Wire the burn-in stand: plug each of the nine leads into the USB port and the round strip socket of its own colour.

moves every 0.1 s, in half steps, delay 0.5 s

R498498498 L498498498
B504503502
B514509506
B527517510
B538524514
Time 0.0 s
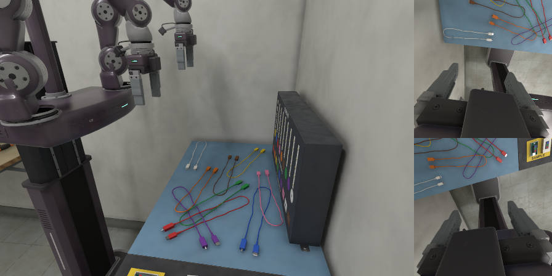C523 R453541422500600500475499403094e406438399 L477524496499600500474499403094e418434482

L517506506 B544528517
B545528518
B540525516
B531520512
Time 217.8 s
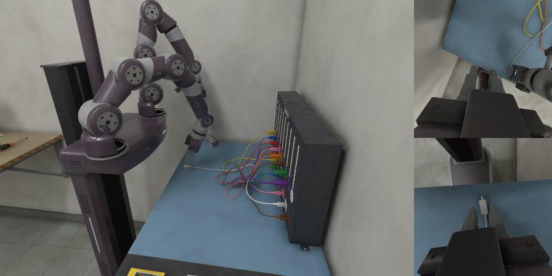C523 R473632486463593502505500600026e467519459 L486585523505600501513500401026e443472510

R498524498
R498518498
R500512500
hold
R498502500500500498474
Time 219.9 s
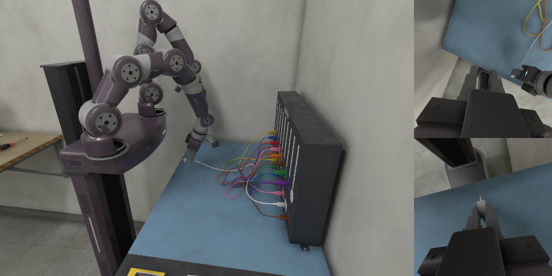C523 R476627481465593512531499595015e468513452 L486585523505600501513500401026e443472510

R524488454500538500500
R526488454498536500500
R526488454498536500500
R524488456500536500500
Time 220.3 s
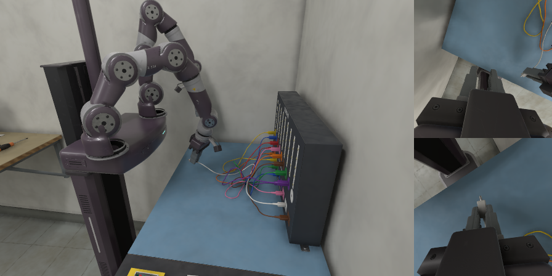C523 R481624473469593520554500584015e469510444 L486585523505600501513500401026e443472510

R524488456500538500500
R526488454498538500500
R524488454498536500500
R524488456500536500500
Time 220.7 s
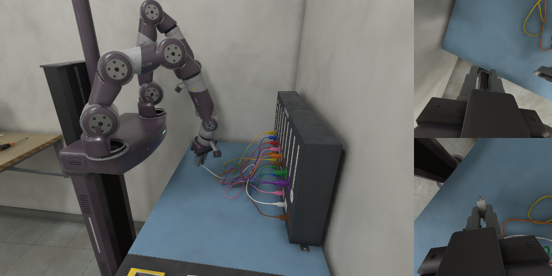C523 R487622463476593528576500565015e470507435 L486585523505600501513500401026e443472510

R524488456500538500500
R524488454498538500500
R524488456498538500500
R524488456500538500500
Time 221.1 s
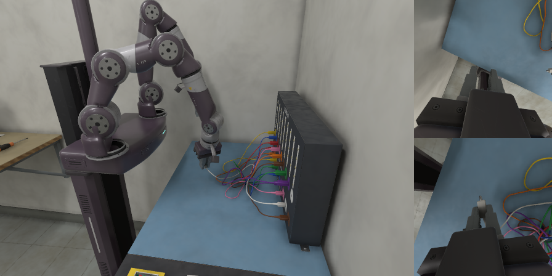C523 R493619453485593534592500540015e470504426 L486585523505600501513500401026e443472510

R524488456500536500500
R526488454500538500500
R526488454498538500500
R524488456498536500500
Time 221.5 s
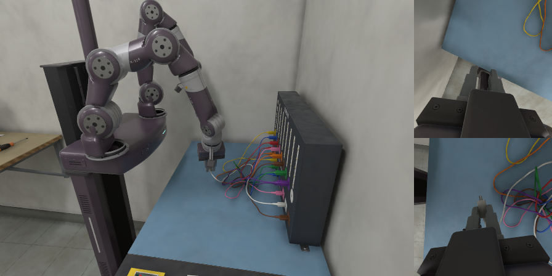C523 R499617443495593536599500512015e469502419 L486585523505600501513500401026e443472510

R524488456500538500500
R526488456500538500500
R526488456498538500500
R526488458498536500500
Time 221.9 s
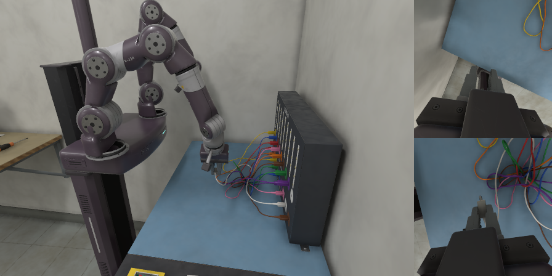C523 R505614433506593536598501483015e468500413 L486585523505600501513500401026e443472510

R526488458500536500500
R526488458500538500500
R528488456500538500500
R528488456500538500500
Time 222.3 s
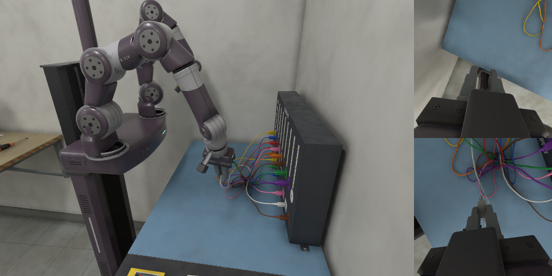C523 R511612423516593533589501455015e466498408 L486585523505600501513500401026e443472510

R528488458498538500500
R527488460498536500500
R529488461500536500500
R532488459500538500500
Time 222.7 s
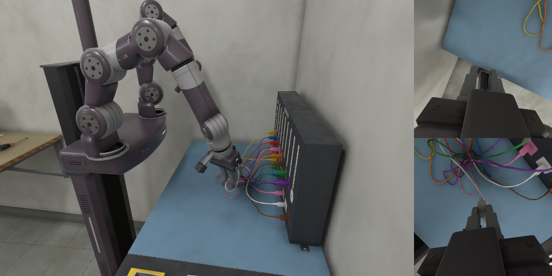C523 R517610414524593527573501431015e466497405 L486585523505600501513500401026e443472510

R533490461498538500500
R535490464498538500500
R537490466500538500500
R538492468500538500500
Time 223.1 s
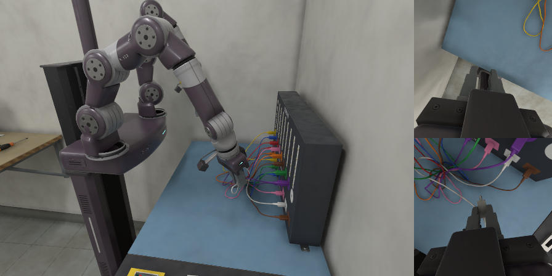C523 R524607404531593518550501413015e467496403 L486585523505600501513500401026e443472510

R540494470500538500500
R537496474498536498500
R534500480498530498500
R527504486500526500500
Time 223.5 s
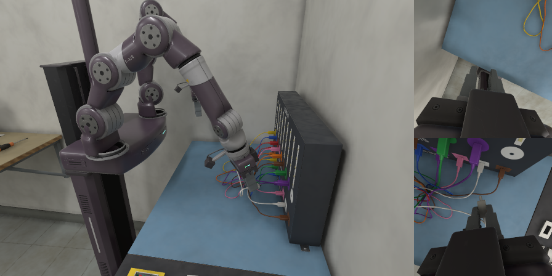C523 R532605396534594508523500403015e470496401 L486585523505600501513500401026e443472510

R520506491500520500500
R515506495500512500500
R513504496500508500500
R506502499
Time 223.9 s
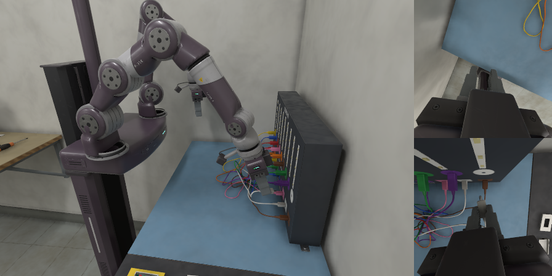C523 R542605390536593498494500400015e476499401 L486585523505600501513500401026e443472510

hold
hold
hold
hold
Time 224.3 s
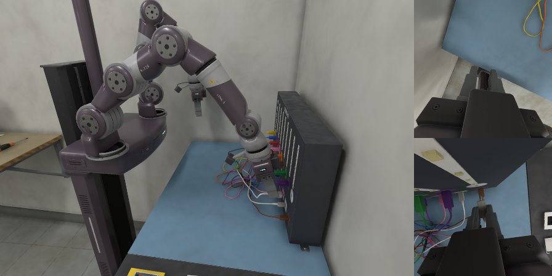C523 R546607388534594494483500401015e479502401 L486585523505600501513500401026e443472510

R504498503
R509498504
R510498502
R508498499
R509498497
R511498498
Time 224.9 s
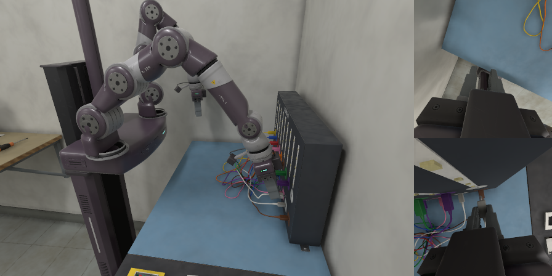C523 R547607388535594494482500402015e479502401 L486585523505600501513500401026e443472510

R511498498
R509498497500500498500
R515496495499500496500
R524492492499500494500
